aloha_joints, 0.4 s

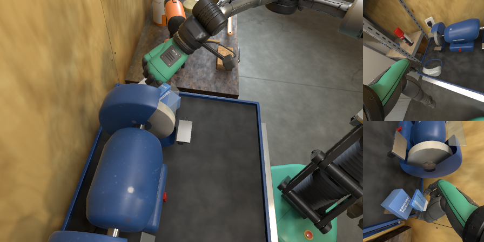R joints 54 81 -42 92 64 -60 -10, 534 -535 1064, 8 -44 -90, 97 23 -2, 29, tips 15 16 124, 15 75 125, 6 45 63, -10 42 56, -22 41 51. L joints 116 9 -78 82 74 -97 71, 490 -76 1256, 0 0 -100, -100 0 0, 96, tips 15 12 123, 21 -106 124, 4 -106 125, -13 -107 122, -28 -104 102. Torso joints 304. Camera 769 -170 1534, -39 -41 -83, -78 62 6
[2.029, 0.156, -1.365, 1.430, 1.299, -1.694, 1.232, 1.00, 0.015, 0.012, 0.123, 0.021, -0.106, 0.124, 0.004, -0.106, 0.125, -0.013, -0.107, 0.122, -0.028, -0.104, 0.102, 0.947, 1.409, -0.736, 1.611, 1.111, -1.053, -0.168, 0.30, 0.015, 0.016, 0.124, 0.015, 0.075, 0.125, 0.006, 0.045, 0.063, -0.010, 0.042, 0.056, -0.022, 0.041, 0.051, 0.304]

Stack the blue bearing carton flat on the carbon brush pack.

[2.029, 0.156, -1.365, 1.430, 1.298, -1.693, 1.232, 1.00, 0.015, 0.012, 0.123, 0.021, -0.106, 0.124, 0.004, -0.106, 0.125, -0.013, -0.107, 0.122, -0.028, -0.104, 0.102, 0.866, 1.503, -0.773, 1.759, 1.012, -0.997, 0.046, 0.14, 0.015, 0.028, 0.123, 0.017, 0.063, 0.123, 0.006, 0.045, 0.063, -0.010, 0.042, 0.057, -0.021, 0.040, 0.052, 0.304]
